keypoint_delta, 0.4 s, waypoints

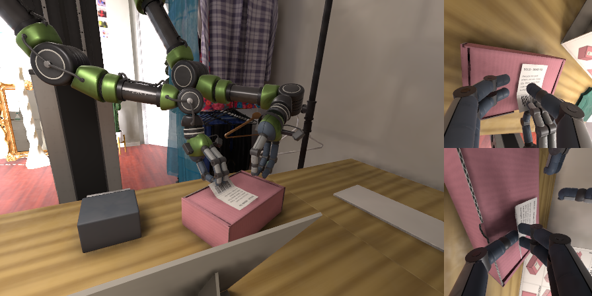R 3 270 523, 53 61 -58, 44 -79 -43, 0, tips 0 -6 145, 12 8 146, -12 7 146. L 106 235 523, -25 91 -34, -56 -42 -72, 25, tips 0 22 145, 12 -20 146, -12 -20 146. Base. Camera 1174, 1 32 95, 100 -4 0

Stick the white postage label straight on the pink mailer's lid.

R501500501497504500500497496t500503499i500495498m500495497 L465516474495468459485488465t500501500i500500500m500500500 B500500500
